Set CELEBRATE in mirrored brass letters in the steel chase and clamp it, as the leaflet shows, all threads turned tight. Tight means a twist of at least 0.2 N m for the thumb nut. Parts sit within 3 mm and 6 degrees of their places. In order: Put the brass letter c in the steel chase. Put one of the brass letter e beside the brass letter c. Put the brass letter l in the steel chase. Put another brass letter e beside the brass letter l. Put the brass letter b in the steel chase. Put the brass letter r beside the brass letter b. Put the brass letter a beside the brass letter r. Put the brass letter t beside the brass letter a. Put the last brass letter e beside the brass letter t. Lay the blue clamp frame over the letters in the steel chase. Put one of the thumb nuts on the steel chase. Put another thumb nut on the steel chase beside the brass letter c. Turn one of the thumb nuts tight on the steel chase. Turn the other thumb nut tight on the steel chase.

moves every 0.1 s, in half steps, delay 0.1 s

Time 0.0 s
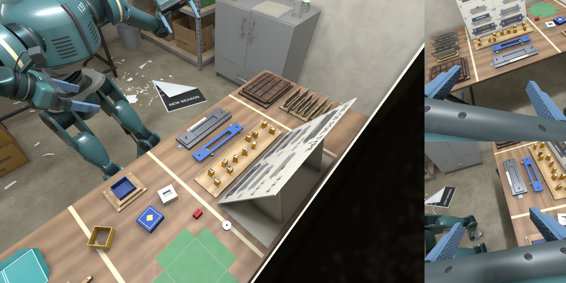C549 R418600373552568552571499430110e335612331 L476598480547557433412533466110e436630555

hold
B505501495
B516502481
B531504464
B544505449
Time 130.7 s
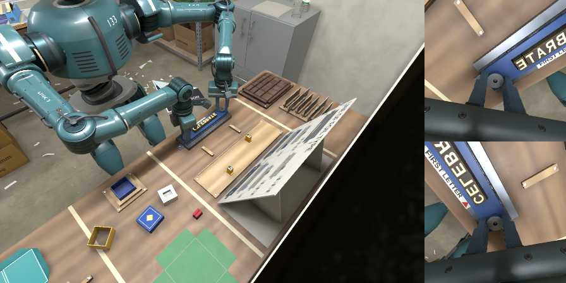C549 R479662393500600500549500413023e421606346 L513663432499600500400499505025e513593505

R498496501498562501500 L500500500500510500500
R498496501500550500500 L500500500500538500500
R501498502500524500500 L500500500500560500500
L500500500500544500500
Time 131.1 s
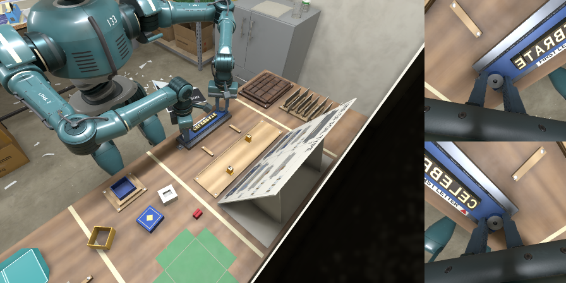C549 R479662393500600500522500403025e420608346 L513663432499600500401499517025e513593505

L500500500500516500500
R500498500500502500500
hold
R500498500500506500500
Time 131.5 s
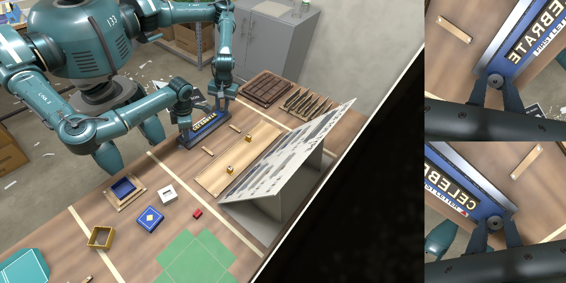C549 R479662393500600500520500402025e421608346 L513663431499600500407499536025e513593505

R500498500500524500500
R498498501500546500500 L500500500500506500500
R498498501500576500500 L500500500500538500500e501494497
R501498502500598500500 L500500500500576500500
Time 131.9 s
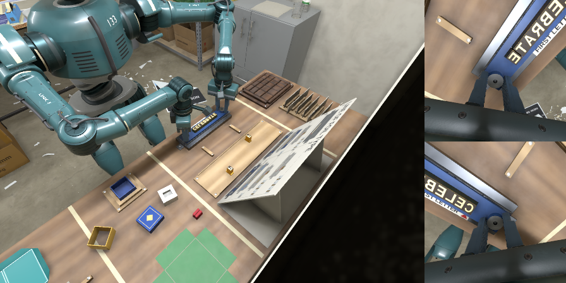C549 R479662393500600500502500400025e420608346 L513663431499600500407499537025e513593505

R501498502500602500500 L500500500500598500500
R501500502500588500500 L501500502500602500500
R501500502500556500500 L500500500500588500500
R501500502500522500500 L498500501500564500500e501494502
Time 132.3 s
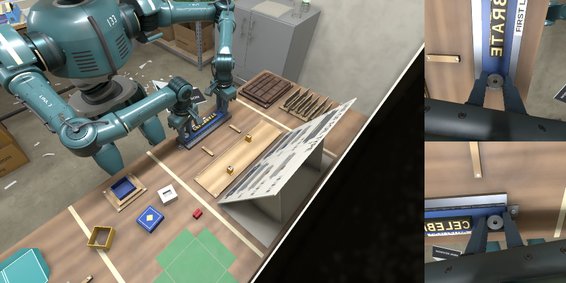C549 R479662393500600500438500422026e420611347 L513663432499600501448499586026e513592505

L498500501500534500500
L500500500500510500500
hold
hold
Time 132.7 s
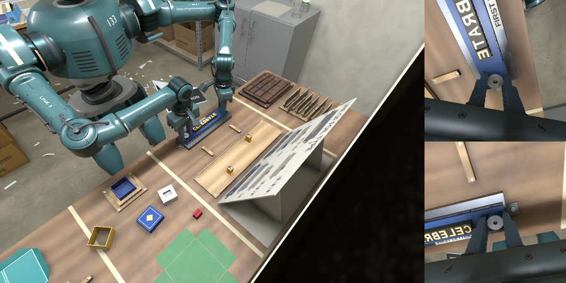C549 R479662393500600500430500428025e420612347 L512663431500600501476499597024e514592505

R499500503500500500510 L501500502500500500510
R499500503500500500509
hold
hold
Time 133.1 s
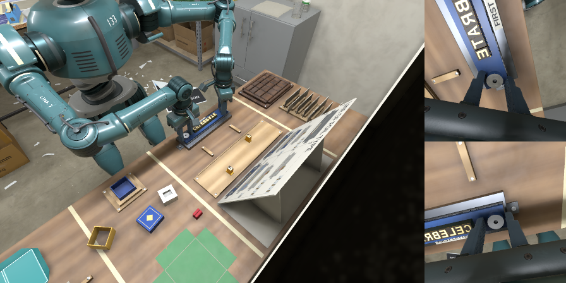C549 R479662394500600500430500428034e420612348 L513663432500600501476499597034e514592505

R500490500 L499488498
R500470500 L500468500
R490450497500500500505 L500450511500500500505
R476442494 L501442525
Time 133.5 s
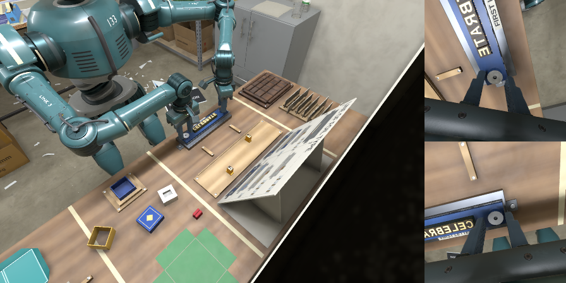C549 R478657394500600500430500428034e420610347 L513658432500600500476499597034e513591505

R459442492500500500507e486466469 L501442542500500500507
R443442490e477452457 L503442559
R441450491e476450460 L504450561
R450464493e480454469 L503462548
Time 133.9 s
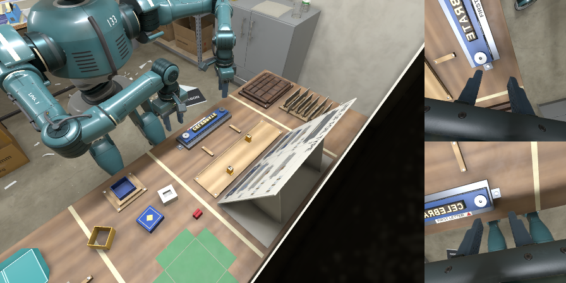C549 R468645392501600500430500428043e417603341 L513646442500600500476500597043e509587515

R468478495e486464480 L503478531
L501492513
R499498498501500502503 L499500503501500502503
R500500500
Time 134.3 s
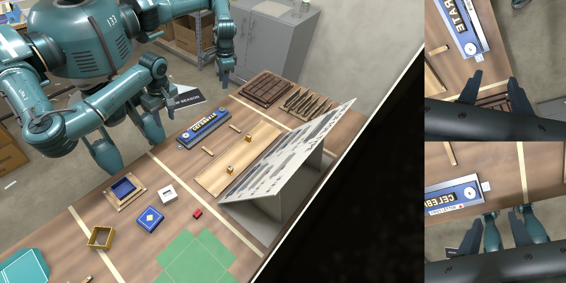C549 R463641391500600500430500428044e413596336 L514642448500600500476500597043e505586522

hold
L500500500
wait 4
R500502500
hold
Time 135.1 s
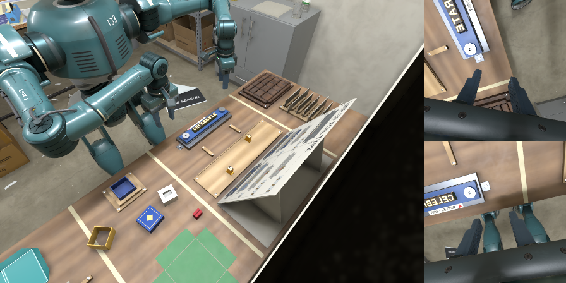C549 R463641391500600500430500428046e413596336 L514642448499600500476499597046e505586522

hold
hold
hold
hold
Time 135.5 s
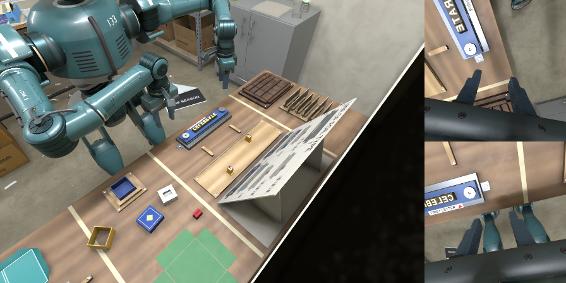C549 R463641391500600500430500428046e413596336 L514642448499600500476499597046e505586522

hold
hold
hold
hold
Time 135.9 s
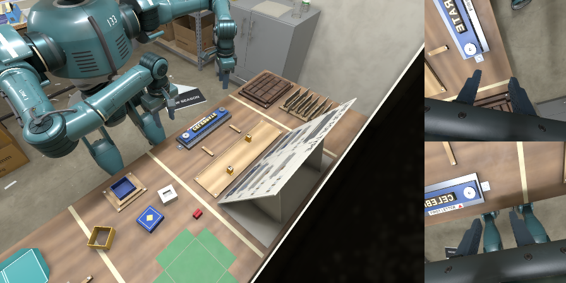C549 R463641391500600500430500428046e413596336 L514642448499600500476499597046e505586522

done
